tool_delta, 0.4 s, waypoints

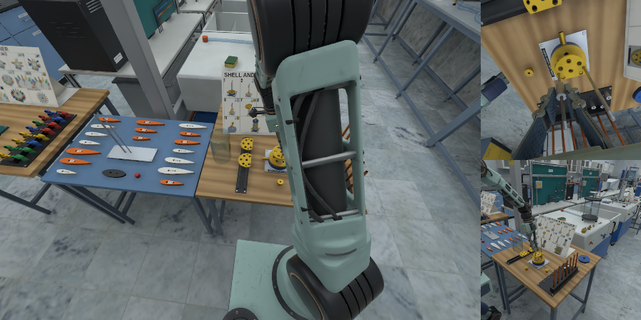R 171 546 467, 34 94 -5, 12 1 99, 18. Base. Camera 704, 0 81 59, 100 0 0

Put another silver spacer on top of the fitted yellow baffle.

R515500541500500500511 B500500500
